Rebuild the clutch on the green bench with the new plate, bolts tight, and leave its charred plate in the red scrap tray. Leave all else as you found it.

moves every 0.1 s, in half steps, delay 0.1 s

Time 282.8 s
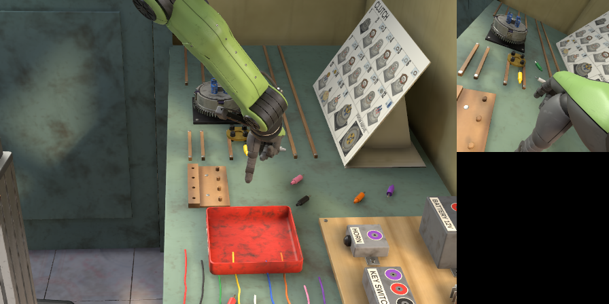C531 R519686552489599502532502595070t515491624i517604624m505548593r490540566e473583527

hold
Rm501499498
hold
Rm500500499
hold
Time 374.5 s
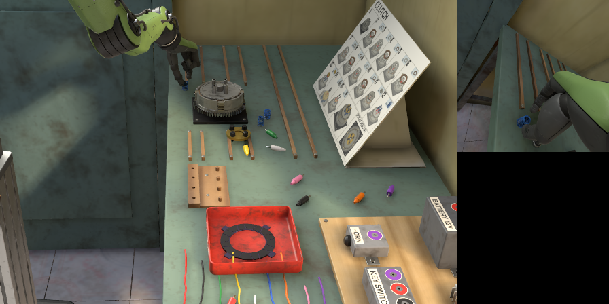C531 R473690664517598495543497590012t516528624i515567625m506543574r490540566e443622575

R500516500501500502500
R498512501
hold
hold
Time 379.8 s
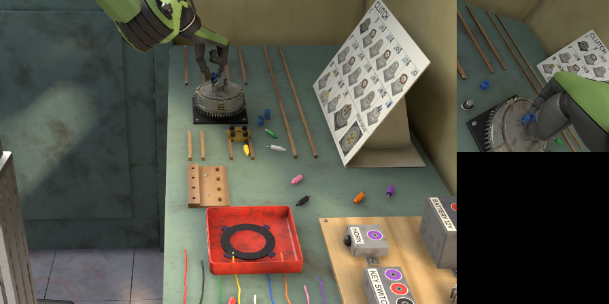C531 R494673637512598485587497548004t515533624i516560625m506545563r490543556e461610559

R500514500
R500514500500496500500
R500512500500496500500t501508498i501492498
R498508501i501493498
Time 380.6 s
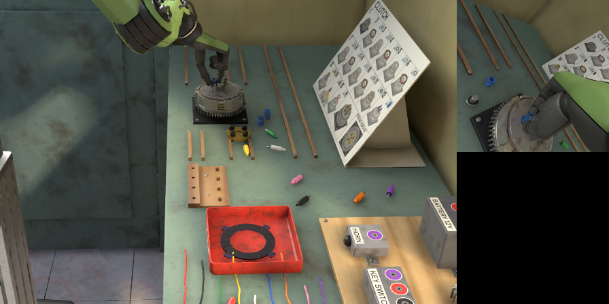C531 R494677637512598486585498553004t516533624i516560625m506545563r490543556e460611559

Rr500500501
Rt500502500i500498500r500500499
Rt500499500i500501500m500500499
Rt500498500i500502500
Rt500497500i500503500
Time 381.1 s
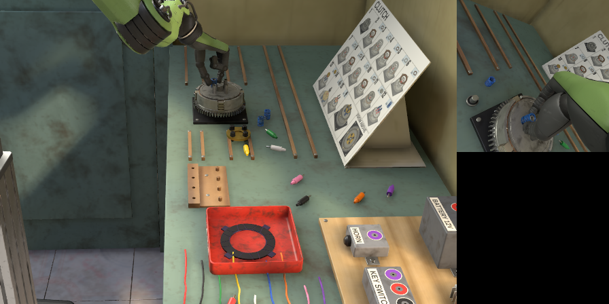C531 R494677637512598486585498553006t516532624i515561625m507545563r490543556e460611559

Rt500497500i499503500
Rt500497500m500500502r500499503
Ri500502500m500497504r500499505
Rm500499507r500499505
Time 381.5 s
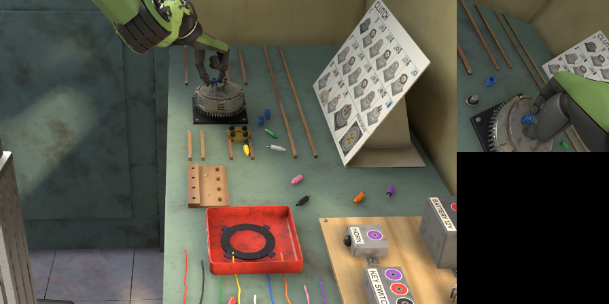C531 R494677637512598486585498553011t515529624i515564625m507545563r490542556e460611559

Ri500501500m500500504r500499506
R500498500m500500503r500499505
R498494501m500500502r500499504
R497486499499500498500
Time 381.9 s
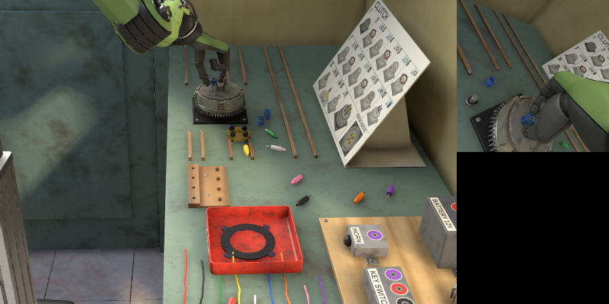C531 R494677637512598486585498553012t515528624i515566625m507543569r490541564e460611559

R499478498498502497500m500500502r500500501
R502472499499502496500m500500502
R510474498498502494500m500500502
R523480494495502493500m500500502
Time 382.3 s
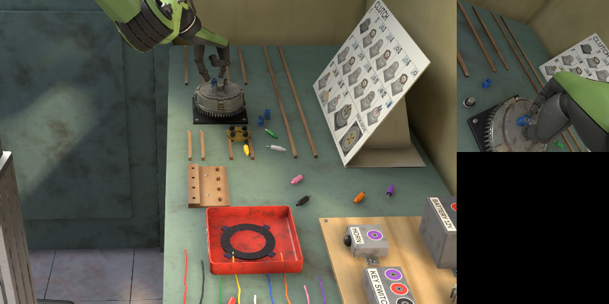C531 R494673637513598485585496552011t515528624i515566625m507543571r490540566e462610559

R546492485494506492500m499500502
R570502481493508490500m499501502
R589508475490510490500
R596512470490512490500
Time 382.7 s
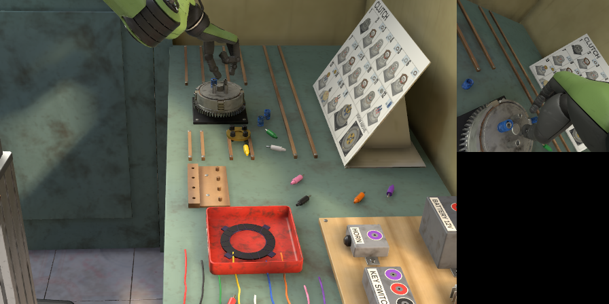C531 R503671635518596481587493549012t515528624i515566625m506543573r490540566e465607559

R590526472491510494500
R576540476494506499500
R558552482497504502500
R543554485499502506500
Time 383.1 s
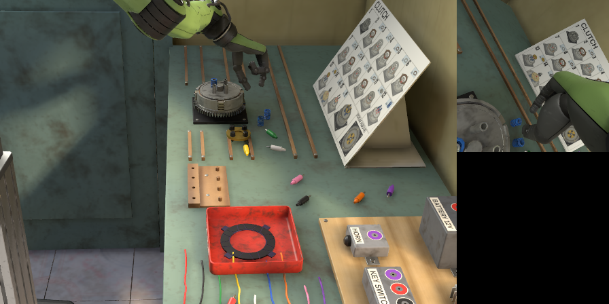C531 R521676629521594474590493544012t515528624i515566625m506544574r490540566e467606565

R528548488501500504500
R520534491501498504500
R509518496
hold
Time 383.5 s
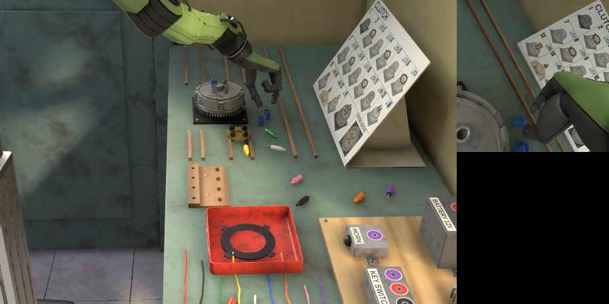C531 R528686627517595473590496543012t515528624i515566625m506544574r490540566e464607572

hold
hold
R501500497
hold
R500502500
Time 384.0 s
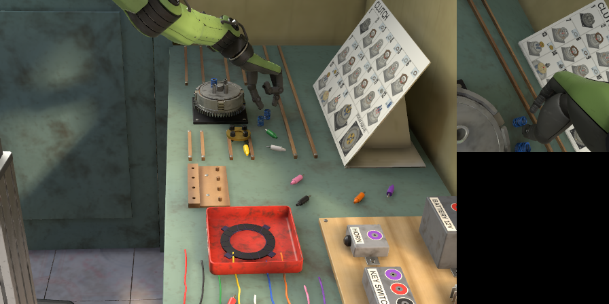C531 R529687627517595473590496544012t515528624i515566625m506544574r490540566e464608572

R500504500
R502508499501500502500
R502512499
R500516500501500502500
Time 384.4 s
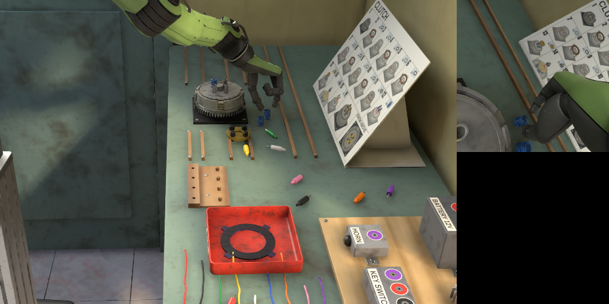C531 R529688626517595473590497544012t515528624i515566625m506544574r490540566e464608573

R500518500499500503500
R500516500499500503500
R498512501501500502500
R500508500
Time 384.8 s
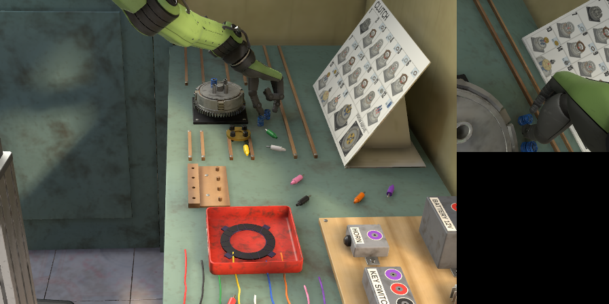C531 R529691626515595473590498544012t515528624i515566625m506544574r490540566e463608576

hold
R500500500
hold
hold
Rt499503500i500495500
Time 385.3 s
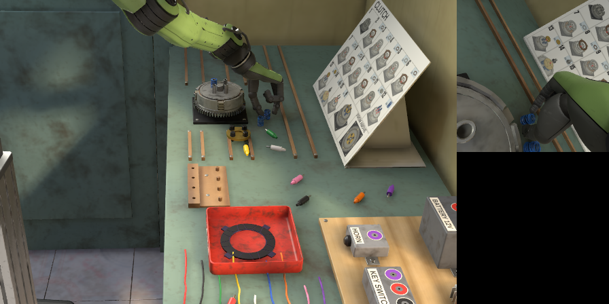C531 R529693626514595474590499544012t515528624i515566625m506544574r490540566e462609577

hold
Rt499503500i500495500
Rt500503501
Rt500501500i500497499
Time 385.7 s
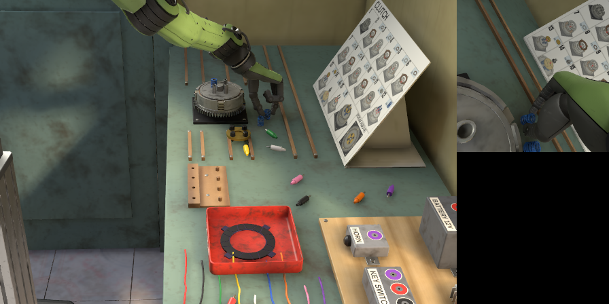C531 R529693626514596474590499544006t515531624i515561626m506544574r490540566e462609577

Rt501506499i501492498m500500498r500500499
Rt501510497i502489497m500500497r500500497
Rm500500497
Rt501511497i501490497m500500497r500500497
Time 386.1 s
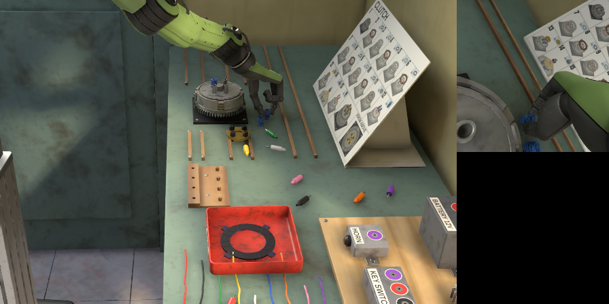C531 R529693626514595474590499544004t515532624i516559625m506544572r490540563e462608577

Rt501509497i501491497m500500497r500500497
R500496500t501508498i501492498m500500497
R500490500t501507498i501494498m500500497r500500497
R497480499498500497500t501506498m500500497
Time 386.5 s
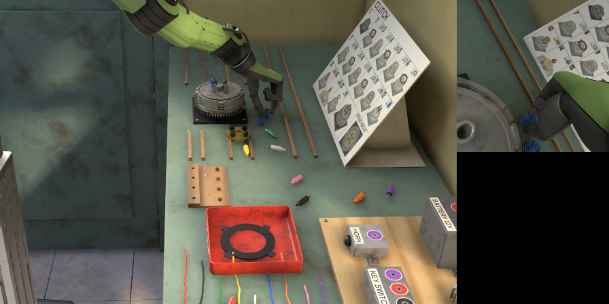C531 R529692627515595474590498544004t515532624i516559625m506544568r490540560e463608576

R497470499497502495500t501505499i501495499m500500497r500501498
R491454501497504495500t500504499i500496499
R477438506497504492500t501506498i501494498
R457428508496500491500t500505499i501495498
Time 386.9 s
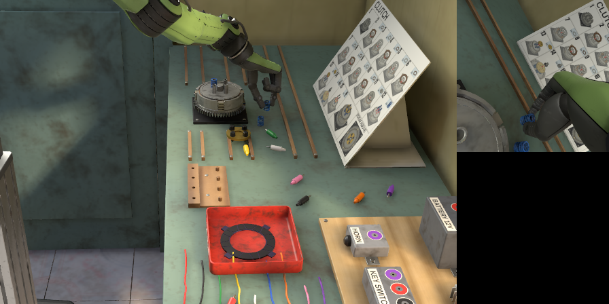C531 R528684627517594472591496542005t515532624i516559626m506544566r490541558e464607572

R436426510497496492500t500504499i500497499m500500501r500500501
R423436512499494496500t500507499i500495499
R413452514501494502500t501509498i501493498r500501500
R417470514501494504500t500508498m500500499r500501499
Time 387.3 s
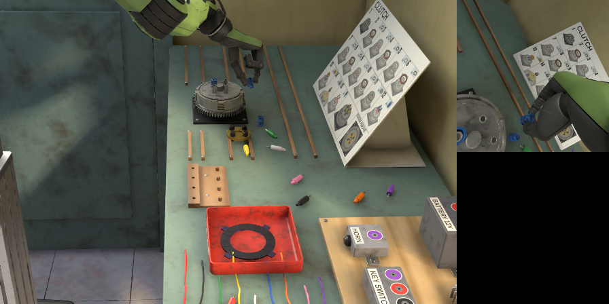C531 R515670628523593472589492545004t515532624i516560626m506544566r490541559e468604562

R432484511502494506500t500505499
R454498507502496506500t500504499i501494499
R476510504502498506500t500503499i500496499m500500501r500499501
R491516504t500503499i500497499m500500503r500499502
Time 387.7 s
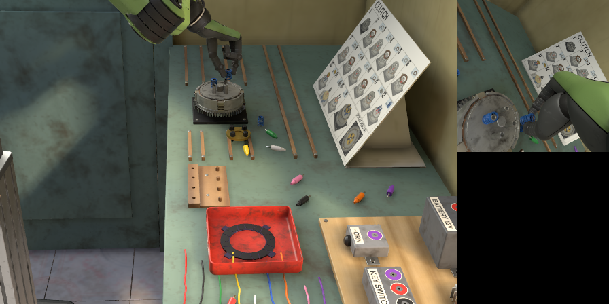C531 R503667630520594474588494548005t515532624i516559626m506544565r490542558e467605558

R498516501t500502499m500500504r500499503
R500512500501498502500i500498499m500500504r500499503
Rr500499503
Rt501505499i501496499r500500502
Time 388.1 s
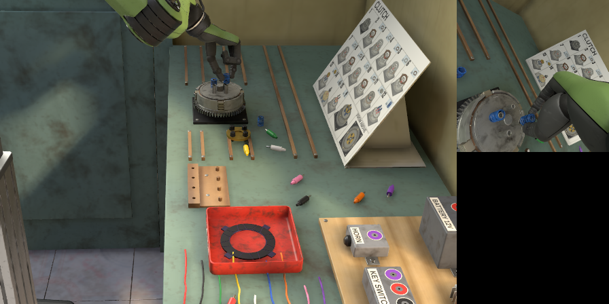C531 R502670631519595475587496549005t515531624i516560625m506544570r490541561e465607558

Rt501508498i501492498m500500499r500501499
Rt501510498i501490497m500500497r500500497
R500500500500502500500r500500497
R500502500t501507499i501492498m500500497r500500497
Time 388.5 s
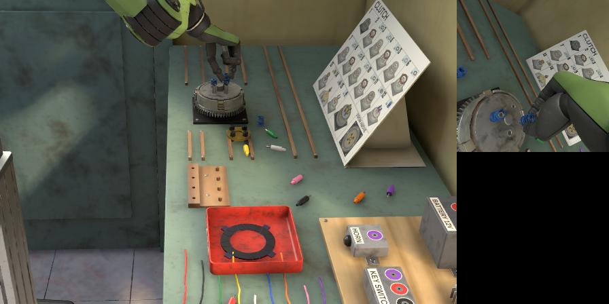C531 R502670630519595475587496549004t515532624i516559625m506544568r490541560e465607558

R498504501501504502500t501506498i501494498m500500497
R500506500501504502500t501504499i501496499m500500498r500501499
R500506500t500503499m500500501r500501501
R501508502501500502500i500497499m500500503r500500502
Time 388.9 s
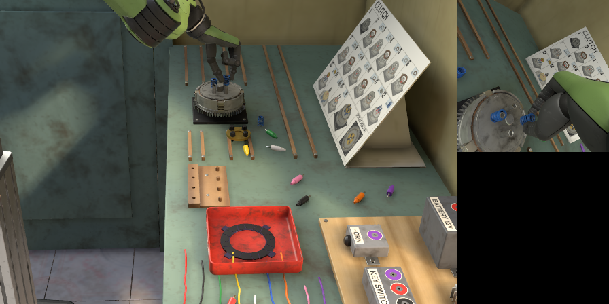C531 R502671630517595475589496546005t515532624i516559626m506544566r490542558e465607559

R500506500t500502499i500498499m500500503r500499503
R500504500m500500503r500499503
R500502500t500502500m500500503
R498502501t501506499i501495499
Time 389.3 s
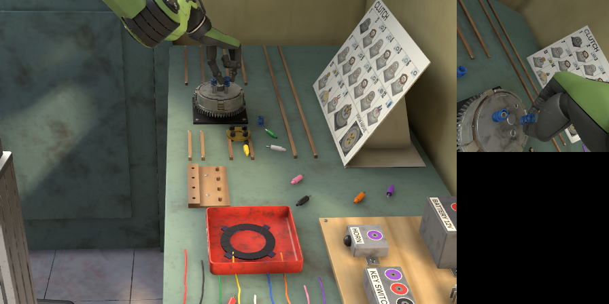C531 R502672631517595475588496546005t515531624i516560625m507544569r490541562e464608559

Rt501511497i501490497m500500499r500500499
Rt501510497m500500497r500500497
Rt501507498i501492498
R500500500t500504499i501494498m500500497r500501498
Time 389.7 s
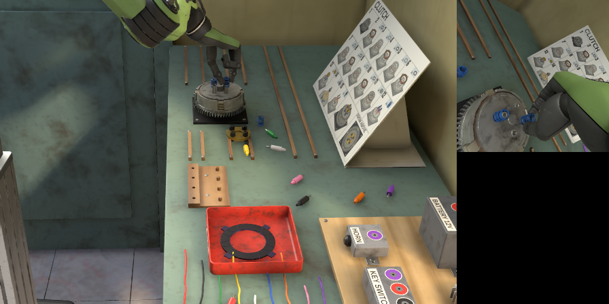C531 R502672631517595475588497546004t515533624i516559625m507544568r490541560e464608559

R500504500i501495499
R500508500501498502500t500503499i500496499m499500500r500500501
R500512500i500497499m500500502
R501514497503498501500t500502500i500497499m500500503r500499502
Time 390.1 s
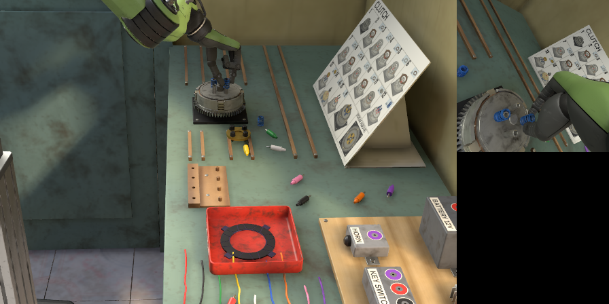C531 R502674631516596476588497547005t515531624i516559626m506544567r490541560e464608559

R501514497504498502500i500498499r500500502
R501512497i500497499m500500502r500500502
R500510500r500500502
Ri500498499
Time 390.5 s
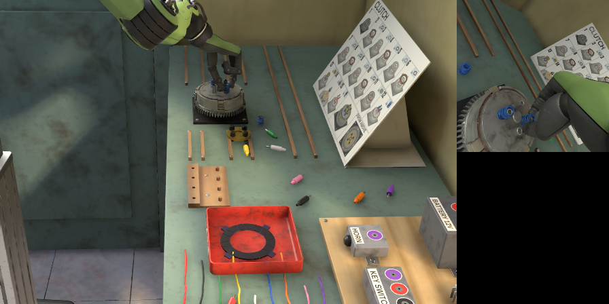C531 R502676630516596477588497548006t515531625i516559625m506544570r490541562e464608558

Rm500500501
Ri500498500r500500501
Rt500504499i500497500
Rt501505498i501496499
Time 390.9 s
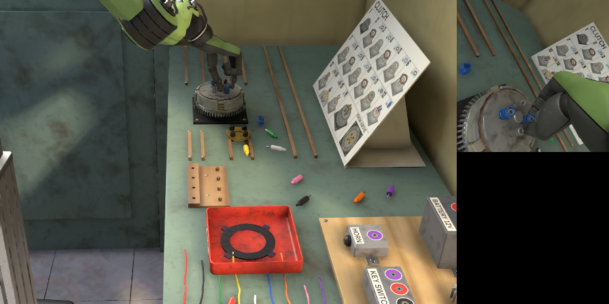C531 R502677630515596477588497548006t515531625i516560626m507544571r490541563e463609558

Rt500502499i500498499r500500499
Rt500499500i500500499
Rt500498501i500502500
Rt500497500i500503500
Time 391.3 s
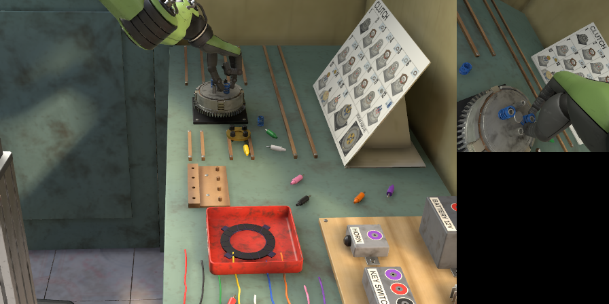C531 R502677630515596477588497548006t515530624i516560625m507544571r490541563e463609558

Rt500496500i499504500
Ri499505500m500500501r500500501
Rt500498500m500500502r500500502
Rr500500503
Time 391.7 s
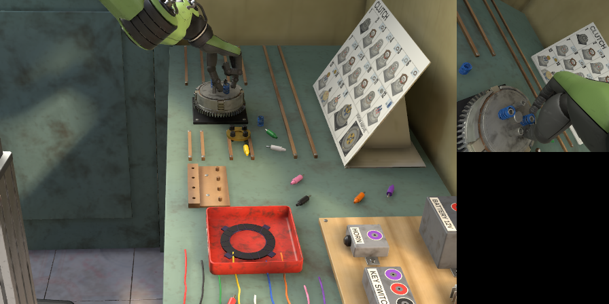C531 R502677630515596477588497548013t515526625i515565625m507544572r490541563e463609558

Rt500501500m500500502
hold
R500496500
R500490500
R499482498501500497500
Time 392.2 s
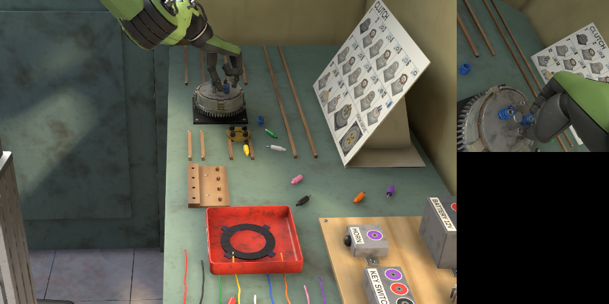C531 R503676630516596477588497548013t515527625i515566625m507544574r490541566e463609558

R497474499499502496500
R503474498499504496500
R514480493498508494500
R532492480497512495500
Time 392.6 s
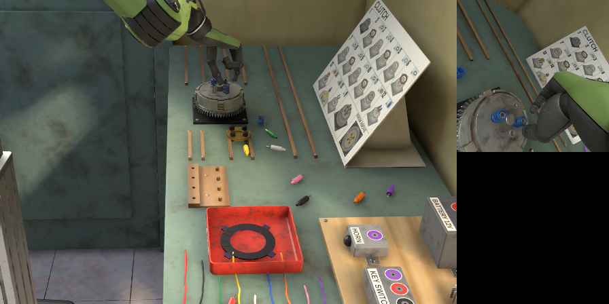C531 R503672630518596477588495546013t515527625i515566625m507544574r490541566e465607558

R553502468495516493500
R568518461495520493500
R569534459498522497500
R560548463500520500500
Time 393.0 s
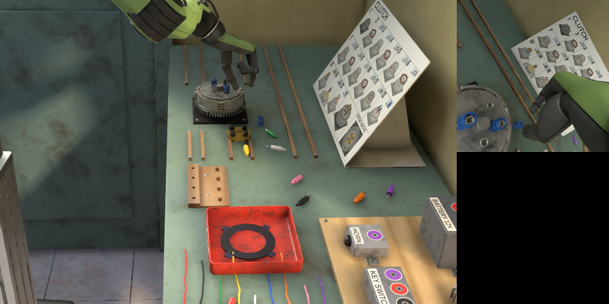C531 R514673623519594472593492535013t515527625i515566625m507544574r490541566e467605558

R547556473502516503500
R532552480502512506500
R521542485503508505500
R513526491502504503500
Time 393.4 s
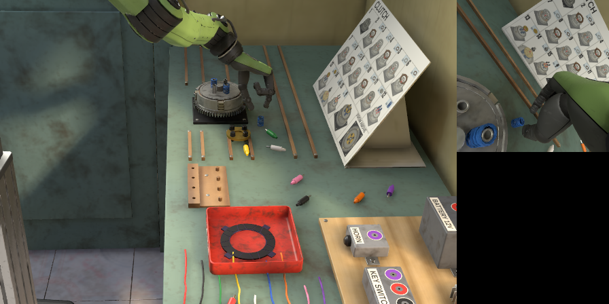C531 R523685618513595471597494525013t515527625i515566625m507544574r490541566e465607564

R507512495501502502500
hold
R499498498
hold
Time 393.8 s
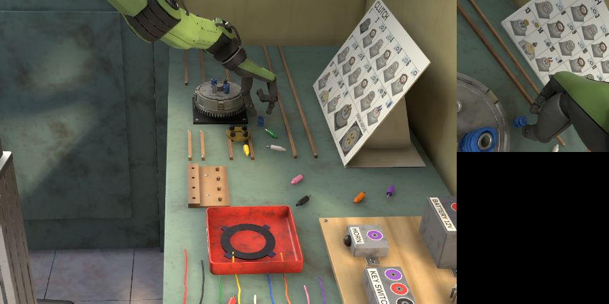C531 R524687617511595472597495523013t515527625i515566625m507544574r490541566e464608566

hold
R500502500
R500506500
R500512500501502502500
